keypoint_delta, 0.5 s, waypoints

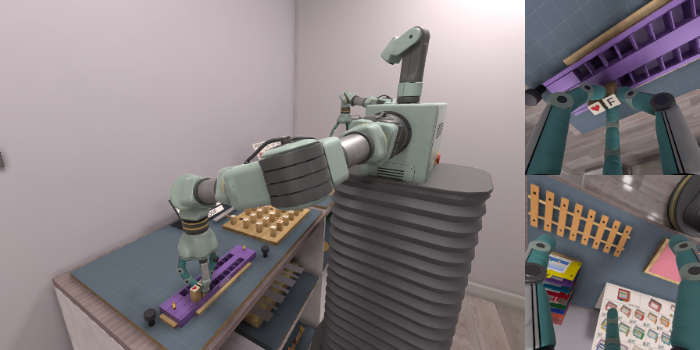R 513 213 1546, 0 100 0, -64 0 -76, 142, tips 0 -82 147, 71 41 147, -71 41 147. L -159 425 503, 1 100 -1, 53 0 85, 18, tips 0 15 146, 16 -9 146, -15 -8 147. Base. Camera 492, -1 28 96, 100 2 0

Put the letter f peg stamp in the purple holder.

R500500500t500500500i500500500m500500500 L513466520510501517490501484t500510500i508495500m491495499 B500500500
